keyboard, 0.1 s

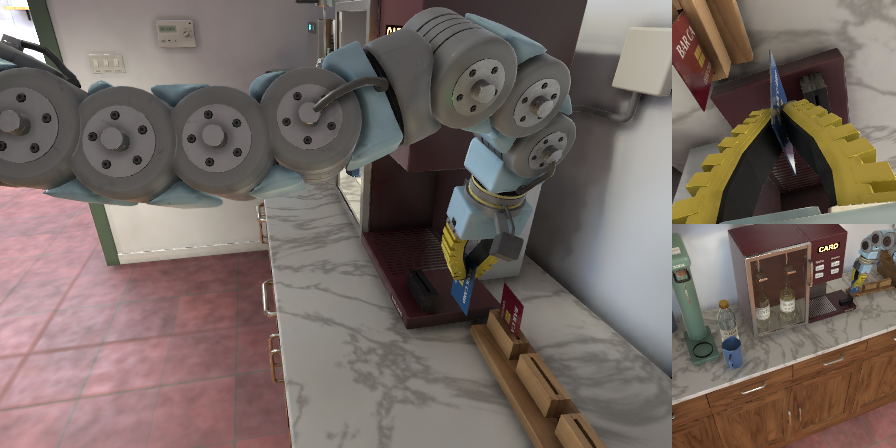R 181 320 477, -5 96 26, -99 -1 -16, 0. Base. Camera 433, 0 46 89, 100 0 0

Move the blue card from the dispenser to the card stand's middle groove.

> d11 r1 s19 e1
